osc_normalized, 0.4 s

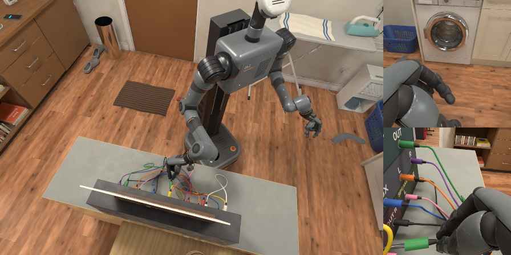R 297 -560 111, 33 -39 -86, -85 -52 -9, 0, tips 17 39 125, 24 52 125, 6 44 67, -13 42 59. L 482 239 87, 48 -30 -83, -35 -93 14, 12, tips 17 -27 123, 25 -66 125, 6 -44 75, -13 -40 67. Base. Camera 594 -684 1076, -43 31 -85, 52 85 5

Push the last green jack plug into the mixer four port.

[0.136, 0.035, -0.010, -0.071, 0.048, -0.291, 1.00, 0.000, 0.000, 0.000, 0.000, 0.000, 0.000, 0.000, 0.000, 0.000, 0.000, 0.000, 0.007, 0.000, 0.000, 0.000, 0.000, 0.000, 0.000, 0.75, 0.000, 0.000, 0.000, 0.000, 0.000, 0.000, 0.000, 0.000, 0.000, 0.000, 0.000, 0.000, 0.000, 0.000, 0.000]
